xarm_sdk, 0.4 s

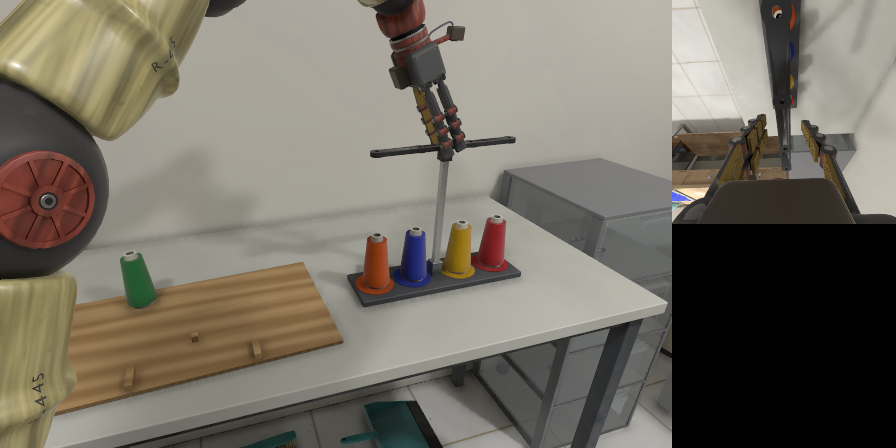R 522 -605 312, -1 -41 -91, 100 -2 0, 56. Camera -155 -194 506, 87 -25 -43, -29 -96 -2
arm.set_servo_cartesian([522.1, -605.0, 311.8, -179.7, 24.2, 88.9])
arm.set_gripper_position(360)

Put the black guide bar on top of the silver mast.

arm.set_servo_cartesian([502.1, -557.6, 364.5, -179.7, 24.2, 88.9])
